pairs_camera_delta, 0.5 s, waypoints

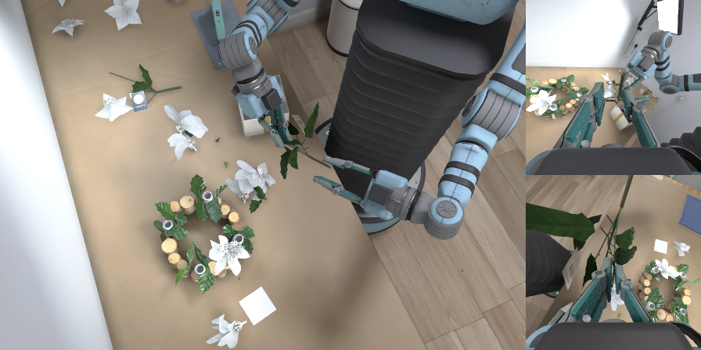R 40 -81 1049, 39 71 59, -67 66 -35, 4. L 132 -6 929, -84 -37 40, 34 -93 -14, 31. Camera 1230, -1 -39 -92

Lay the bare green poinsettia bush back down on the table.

R: position x=-59 y=+24 z=-10 rotation rx=+8.1 ry=+17.7 rz=+23.1 grip=-4 | L: position x=+165 y=+78 z=+11 rotation rx=-14.2 ry=+7.4 rz=-25.3 grip=-1
